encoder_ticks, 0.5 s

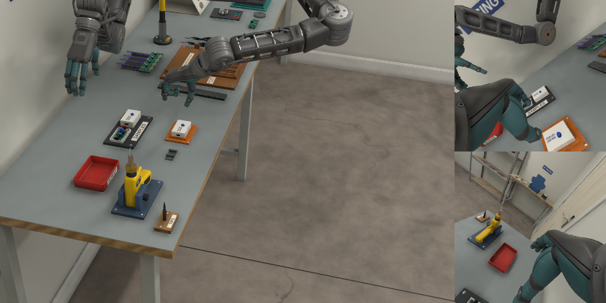R joints 35 5 -11 103 4 -100 12, 609 -184 1039, 0 0 -100, 100 0 0, 96, tips 15 -12 123, 21 106 124, 4 106 125, -13 107 122. L joints 68 42 -87 105 99 -45 -41, 451 18 927, 0 -14 -99, 2 99 -14, 35, tips 15 -13 125, 15 -81 126, 6 -44 74, -10 -40 66. Torso joints 378. Base. Camera 1992 474 1869, -80 -15 -57, -22 98 4
2441,2104,1922,3225,2099,910,2186,96,15,-12,123,21,106,124,4,106,125,-13,107,122,2826,2531,1063,3241,3174,1533,1584,35,15,-13,125,15,-81,126,6,-44,74,-10,-40,66,378,0,0,2048

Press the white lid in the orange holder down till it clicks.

2441,2104,1921,3225,2099,910,2186,96,15,-12,123,21,106,124,4,106,125,-13,107,122,2810,2576,1085,3238,3213,1511,1521,35,15,-13,125,15,-82,126,6,-44,74,-10,-40,65,378,0,0,2048
